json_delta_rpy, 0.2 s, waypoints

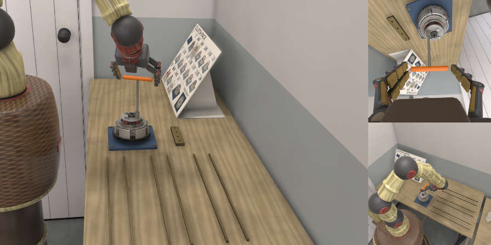R 451 47 1054, 9 69 -71, -99 14 1, 110. Base. Camera 468 -1273 1544, 10 89 -44, 100 -8 6

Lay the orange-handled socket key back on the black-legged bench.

{"arm": {"position": {"x": 0.0, "y": -2.9, "z": -1.1}, "rotation": {"roll": 16.1, "pitch": -2.3, "yaw": -0.8}}, "base": {"forward": 0.0, "left": -0.1, "turn_left": 0.0}}
